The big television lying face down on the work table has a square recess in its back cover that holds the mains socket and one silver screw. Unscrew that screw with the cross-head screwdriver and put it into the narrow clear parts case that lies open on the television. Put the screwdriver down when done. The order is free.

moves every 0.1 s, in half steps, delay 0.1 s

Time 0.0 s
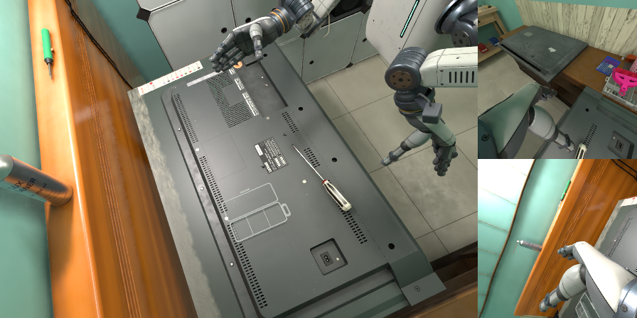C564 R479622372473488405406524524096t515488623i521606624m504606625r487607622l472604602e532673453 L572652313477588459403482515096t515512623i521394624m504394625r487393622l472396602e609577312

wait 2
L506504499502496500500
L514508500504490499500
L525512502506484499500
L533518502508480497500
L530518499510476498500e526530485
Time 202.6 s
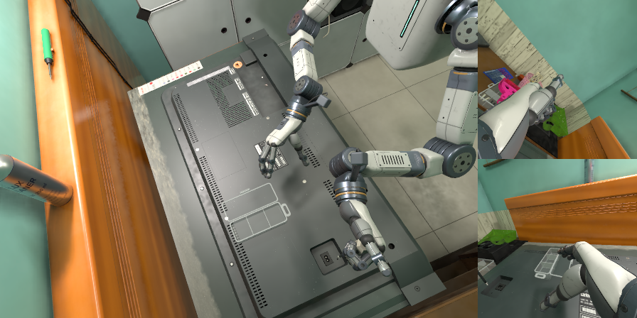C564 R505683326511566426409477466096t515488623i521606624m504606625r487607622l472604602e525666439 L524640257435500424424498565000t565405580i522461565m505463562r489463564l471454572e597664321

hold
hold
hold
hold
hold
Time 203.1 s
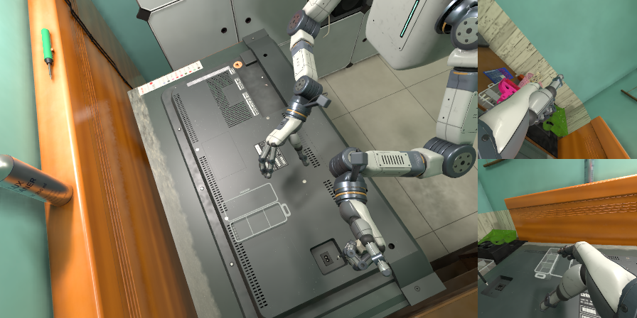C564 R505683326511566426409477466096t515488623i521606624m504606625r487607622l472604602e525666439 L524640257435500424424498565000t565405580i522461565m505463562r489463564l471454572e597664321

hold
hold
hold
hold
hold
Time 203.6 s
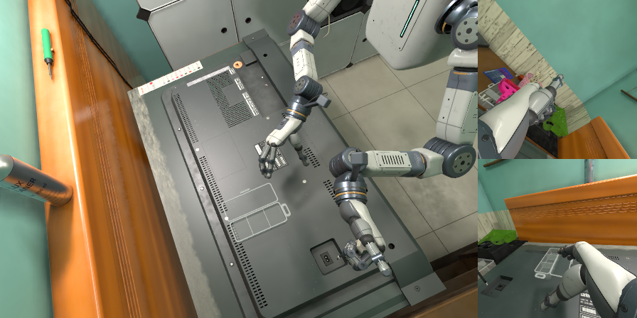C564 R505683326511566426409477466096t515488623i521606624m504606625r487607622l472604602e525666439 L524640257435500424424498565000t565405580i522461565m505463562r489463564l471454572e597664321

hold
hold
hold
hold
hold
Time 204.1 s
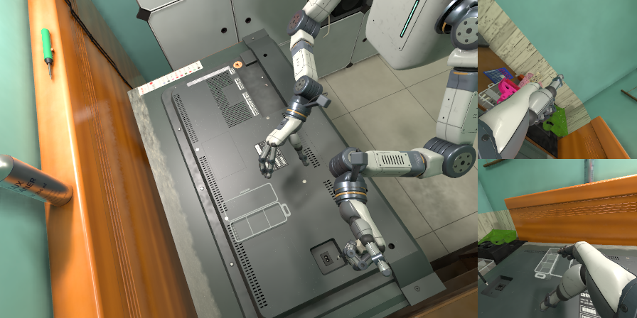C564 R505683326511566426409477466096t515488623i521606624m504606625r487607622l472604602e525666439 L524640257435500424424498565000t565405580i522461565m505463562r489463564l471454572e597664321

hold
hold
hold
hold
hold
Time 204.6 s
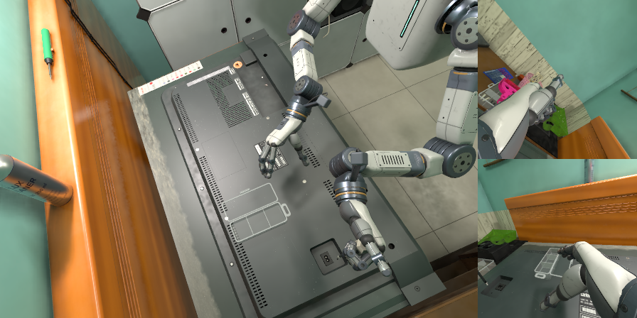C564 R505683326511566426409477466096t515488623i521606624m504606625r487607622l472604602e525666439 L524640257435500424424498565000t565405580i522461565m505463562r489463564l471454572e597664321

hold
hold
hold
hold
hold
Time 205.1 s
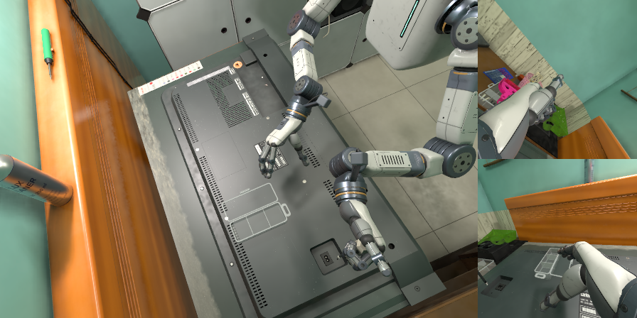C564 R505683326511566426409477466096t515488623i521606624m504606625r487607622l472604602e525666439 L524640257435500424424498565000t565405580i522461565m505463562r489463564l471454572e597664321

hold
hold
hold
hold
hold
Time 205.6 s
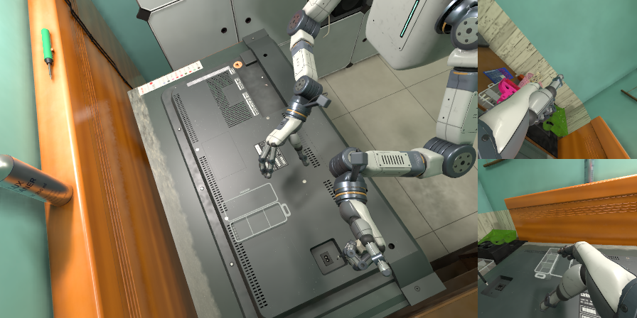C564 R505683326511566426409477466096t515488623i521606624m504606625r487607622l472604602e525666439 L524640257435500424424498565000t565405580i522461565m505463562r489463564l471454572e597664321

hold
hold
hold
R494496521500506500500 L486498513497504494500
R485492545500512500500e496506537 L470498527494510487500
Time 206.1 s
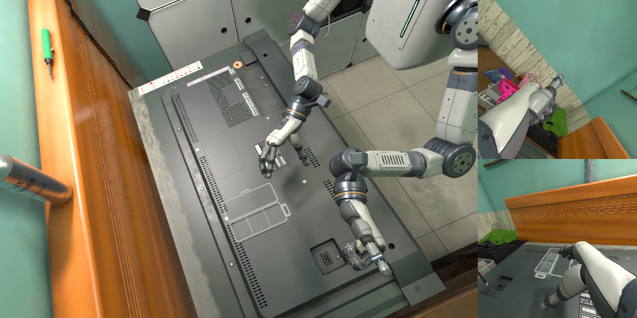C564 R505682328510566426408477467096t515488623i521606624m504606625r487607622l472604602e525666440 L523640258434500425425500566000t565405580i522461565m505463562r489463564l471454572e596664321

R477488569500518500500e497508555 L455498544491516481500
R472482586500522500500e501510567 L443498557488522478500
R470482595500524500500e506510570 L439498559485524474500
R466482599500526500500e508506572 L440502561485524474500
R466484597500526500500e510502569 L444510564485524474500
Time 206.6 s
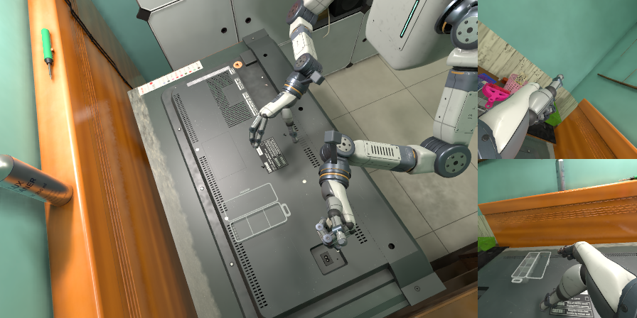C564 R497678351494566425404476487096t515488623i521606624m504606625r487607622l472604602e526668457 L507640273422507438441523577000t565405580i522461565m505463562r489463564l471454572e593664321

R468488595500526500500e512498567 L449514568485524474500
R466494595500526500500e514494567 L453518567485524474500
R466498597500526500500e516492566 L455522567485524474500
R466498597500526500500e515488564 L461528568485524474500
R466498595500526500500 L467532569485524474500
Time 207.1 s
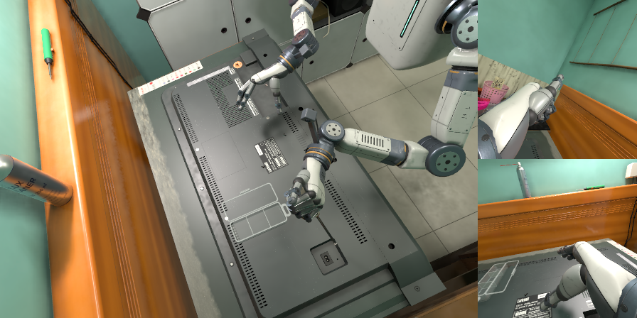C564 R487676378476566429403476511096t515488623i521606624m504606625r487607622l472604602e530666476 L494646293413520455467546583000t565405580i522461565m505463562r489463564l471454572e592665322

R463496594500526500500 L471536568485524474500
R464498596502526500500 L473540570485524474500
R466498597500526500500e514468558 L477546569485526474500e506498497
R467496593500524500500 L483548568485526474500e507496495
R472496574500520500500 L491552564485524474500e508498497
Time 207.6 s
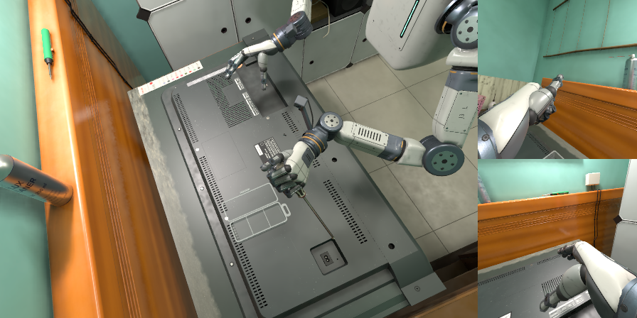C564 R477675402461566436408477532096t515488623i521606624m504606625r487607622l472604602e533661489 L487656310411534470496560580000t565405580i522461565m505463562r489463564l471454572e593665323

R480498550500514500500 L494556562485522474500
R489500528500508500500 L499560563485524472500
R497500509500504500500 L502558560485524472500
L508562557485524472500
L513564555487524474500
